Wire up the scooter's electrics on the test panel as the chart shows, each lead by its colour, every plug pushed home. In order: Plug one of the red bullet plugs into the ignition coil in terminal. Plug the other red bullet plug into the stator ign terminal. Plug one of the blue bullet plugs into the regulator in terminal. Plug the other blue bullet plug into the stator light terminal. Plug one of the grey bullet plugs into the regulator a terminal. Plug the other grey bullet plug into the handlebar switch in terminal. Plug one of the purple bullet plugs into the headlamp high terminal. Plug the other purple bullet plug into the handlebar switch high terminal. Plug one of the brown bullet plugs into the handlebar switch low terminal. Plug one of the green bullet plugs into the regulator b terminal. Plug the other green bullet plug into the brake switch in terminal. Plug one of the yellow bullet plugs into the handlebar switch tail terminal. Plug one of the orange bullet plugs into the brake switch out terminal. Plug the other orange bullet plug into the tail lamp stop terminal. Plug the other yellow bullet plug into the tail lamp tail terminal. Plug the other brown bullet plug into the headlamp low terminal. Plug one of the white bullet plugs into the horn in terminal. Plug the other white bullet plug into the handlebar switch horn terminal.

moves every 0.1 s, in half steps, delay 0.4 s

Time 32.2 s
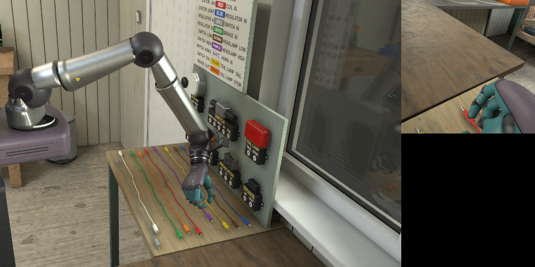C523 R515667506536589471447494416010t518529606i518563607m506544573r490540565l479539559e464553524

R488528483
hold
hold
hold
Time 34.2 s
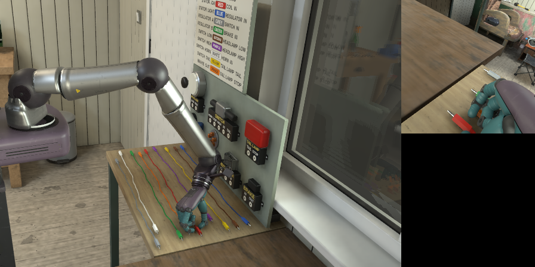C523 R509684496520592467427491432010t518529606i518564608m506544574r490540566l479539560e468569517

Ri501495500
Rt500502500i500494499
R498502500502500500500t500499500i500499499
Rt500502498i500498497m500500498r500501498l500500498
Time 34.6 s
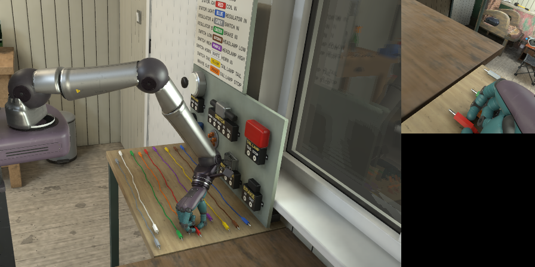C523 R509684496520592467427491432003t517534606i518560608m506544574r490540566l479539560e468569517

Rt501503498i501497498m500500497r500500497l501500497
R498494500t501504498i501496499m500500497r500500497
R498486502m500500497r500500497l501501497
R498474500t500504499i500496499m500500497r500500497
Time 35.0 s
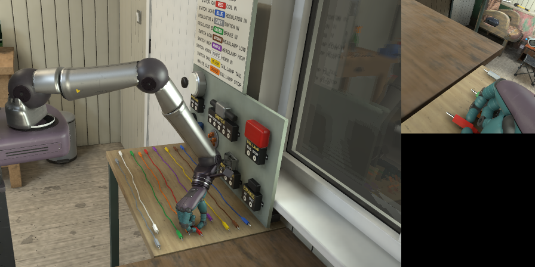C523 R509684496520592467427491432001t517534606i519557608m506544574r490540566l479539559e468569517

R496466498t500503499i500497499m500500497r500500497l500500498
R492460497t500502499i500498499m500500497r500501497l500500498
R492456497r500501499l500501499
R492468499
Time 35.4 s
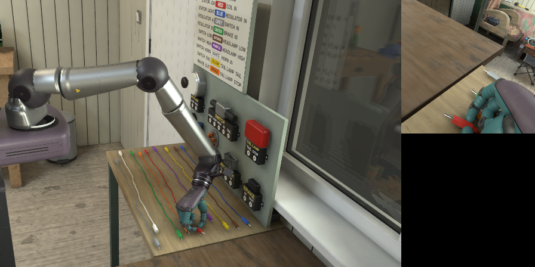C523 R509683496520592467427491432000t518535605i519556608m506544570r490540562l479540556e468568516

R496480498m500500501l500500501
hold
hold
hold
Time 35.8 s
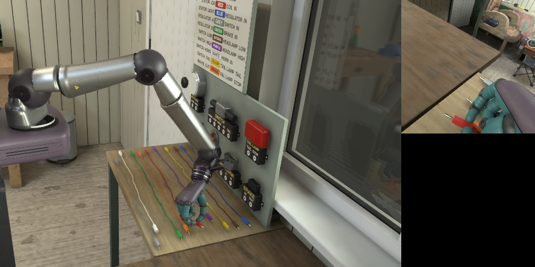C523 R508677495520592468427492432000t518535606i519556608m506544567r490541559l479540554e467563515

R507484509498484500500t500503499r499500501
R518472520496470500500t501504498i501496498m500500499r499501499l500500499
R525460531494456501500m500500497r500501498l500501498
R526458537494452501500t501505498i501495498r500501497
R522458540494452501500t500505498m500500497l501501498
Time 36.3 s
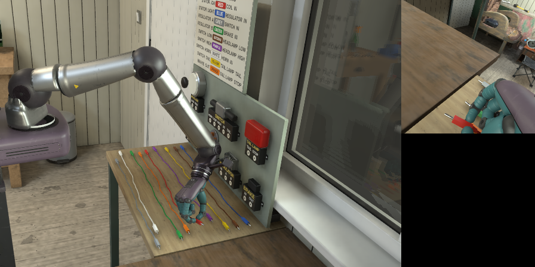C523 R508675495520592468427492432000t518535606i519556608m507544568r490541560l478540554e466561515

R519460546494452501500m500501498r500501498l500501498
R512462557494454501500
R506462574496458500500
R490466594496464500500
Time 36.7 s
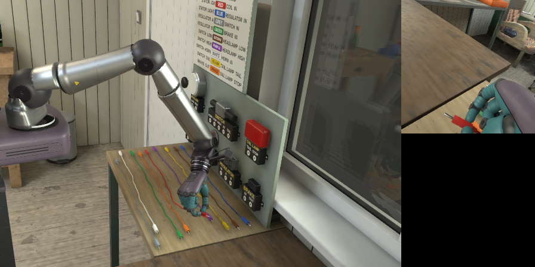C523 R512670499526592470443489419000t518535606i519556608m507544565r490542558l478541553e465556519

R474472613496470500500
R459482625496472500500
R449490628496474500500
R445498627498474500500
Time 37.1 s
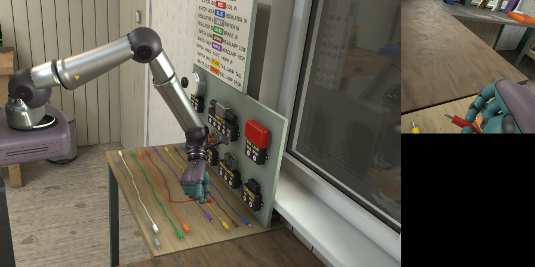C523 R515664509533591475466486407000t518535606i519556608m507545563r490543556l478542551e462549525

R445502627498474500500
R447504626498474502500
R449506628496474502500
R453508630498474502500
